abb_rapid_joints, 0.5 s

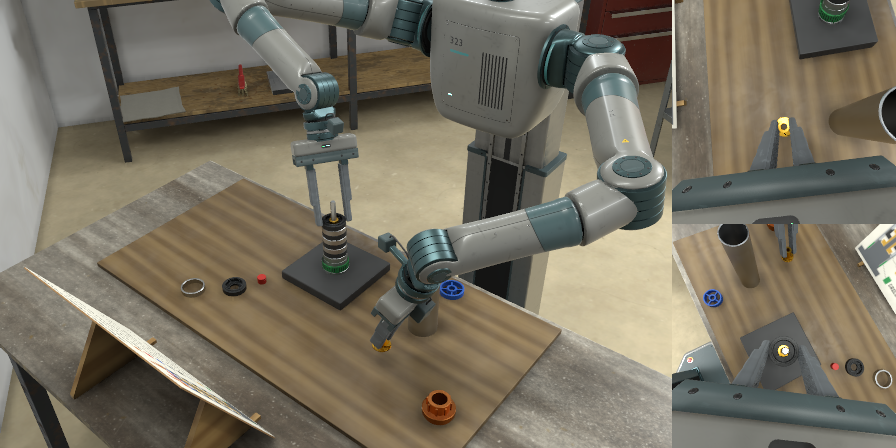R joints 114 32 -120 121 -95 46 35, 566 -63 1065, 23 32 -92, 82 -58 0, 51. L joints 86 36 -97 77 -72 66 -55, 708 174 977, -1 -39 -92, -100 2 0, 18. Torso joints 787. Base. Camera 1461 748 1913, -60 -54 -58, -65 76 -4
T_ROB_R: MoveAbsJ [113.8,32.4,-120.4,120.8,-95.1,45.7,34.6], vmax, fine, tool0;
T_ROB_R: g_MoveTo 50.7;
T_ROB_L: MoveAbsJ [86.1,36.5,-96.6,77.3,-72.2,66.4,-55.4], vmax, fine, tool0;
T_ROB_L: g_MoveTo 17.8;
Set_torso [787.1];
Set_base [0.0,0.0,0.0];

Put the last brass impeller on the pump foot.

T_ROB_R: MoveAbsJ [113.8,32.3,-120.4,120.9,-95.1,45.8,34.8], vmax, fine, tool0;
T_ROB_R: g_MoveTo 40.7;
T_ROB_L: MoveAbsJ [87.5,37.1,-96.8,80.8,-72.9,65.4,-50.8], vmax, fine, tool0;
T_ROB_L: g_MoveTo 9.5;
